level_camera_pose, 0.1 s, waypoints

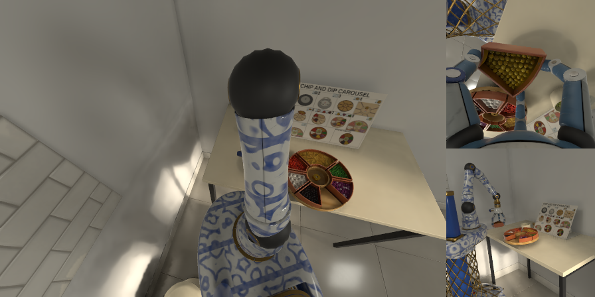R 153 649 374, 1 100 0, 22 0 98, 91, tips 0 -76 146, 37 21 146, -37 21 146. Base. Camera 775, 0 82 57, 100 0 0
R538662343501600500522500598091t500500500i500500500m500500500 B500500500

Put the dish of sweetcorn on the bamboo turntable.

R546662341502600500545499589078t500508501i495494499m505494499
